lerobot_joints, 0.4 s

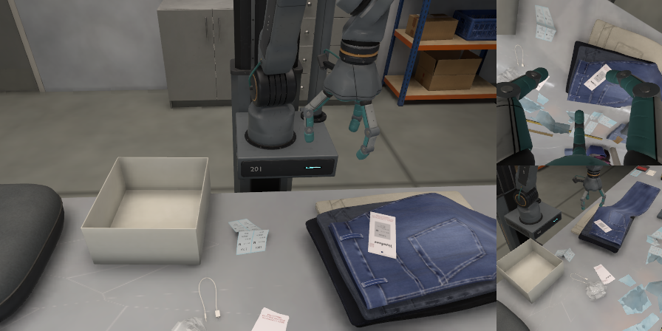R joints -11 14 90 -27 91 -99, 493 87 306, -1 -1 -100, 12 99 -1, 95, tips 0 -60 146, 46 27 147, -46 27 147. Torso joints 439. Camera 1075 -115 664, -81 4 -58, 4 100 0
{"j1.pos": -11.4, "j2.pos": 13.9, "j3.pos": 89.9, "j4.pos": -27.5, "j5.pos": 91.4, "j6.pos": -98.6, "grip.pos": 67, "thumb_x.pos": 0.0, "thumb_y.pos": -60.1, "thumb_z.pos": 146.5, "index_x.pos": 45.9, "index_y.pos": 26.8, "index_z.pos": 146.5, "middle_x.pos": -45.9, "middle_y.pos": 26.8, "middle_z.pos": 146.5, "t1.pos": 439.4}

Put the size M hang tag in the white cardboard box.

{"j1.pos": -20.2, "j2.pos": 23.7, "j3.pos": 88.1, "j4.pos": -22.8, "j5.pos": 80.4, "j6.pos": -80.0, "grip.pos": 54, "thumb_x.pos": 0.0, "thumb_y.pos": -51.1, "thumb_z.pos": 146.5, "index_x.pos": 32.5, "index_y.pos": 18.7, "index_z.pos": 145.6, "middle_x.pos": -32.5, "middle_y.pos": 18.7, "middle_z.pos": 145.6, "t1.pos": 439.4}
